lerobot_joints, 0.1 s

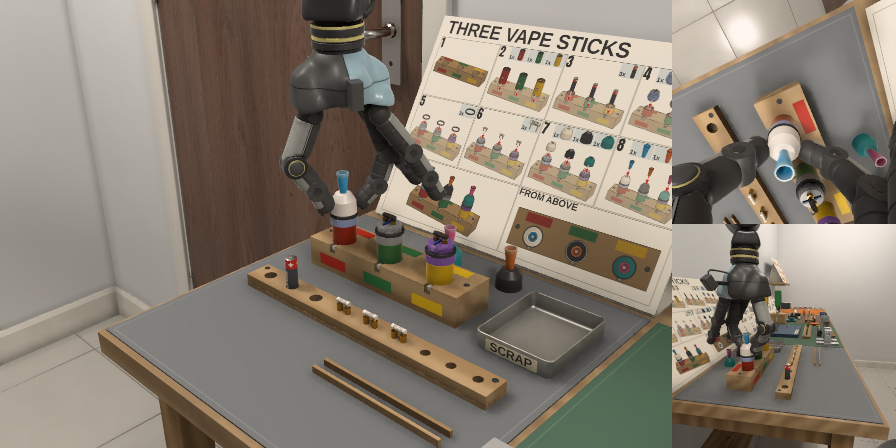R joints -19 37 8 104 -8 39 52, 660 278 101, 1 0 -100, 94 -35 1, 24, tips 0 -25 175, 30 106 171, 0 23 177, -30 108 170. Torso joints 499. Camera 145 -393 448, 54 73 -42, 79 -61 -3
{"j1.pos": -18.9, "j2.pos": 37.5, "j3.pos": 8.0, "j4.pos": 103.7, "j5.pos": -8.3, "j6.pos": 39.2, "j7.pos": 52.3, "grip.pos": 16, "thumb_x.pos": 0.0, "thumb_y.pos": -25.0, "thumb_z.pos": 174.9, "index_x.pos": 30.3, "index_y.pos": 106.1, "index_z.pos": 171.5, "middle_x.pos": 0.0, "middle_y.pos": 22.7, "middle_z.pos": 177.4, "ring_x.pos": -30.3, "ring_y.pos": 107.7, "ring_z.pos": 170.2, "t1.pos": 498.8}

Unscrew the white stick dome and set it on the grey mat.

{"j1.pos": -14.0, "j2.pos": 38.2, "j3.pos": 14.6, "j4.pos": 103.6, "j5.pos": -14.3, "j6.pos": 39.9, "j7.pos": 32.7, "grip.pos": 7, "thumb_x.pos": 0.0, "thumb_y.pos": -11.1, "thumb_z.pos": 170.3, "index_x.pos": 30.3, "index_y.pos": 109.3, "index_z.pos": 169.2, "middle_x.pos": 0.0, "middle_y.pos": -0.2, "middle_z.pos": 168.4, "ring_x.pos": -30.3, "ring_y.pos": 104.9, "ring_z.pos": 171.9, "t1.pos": 499.1}
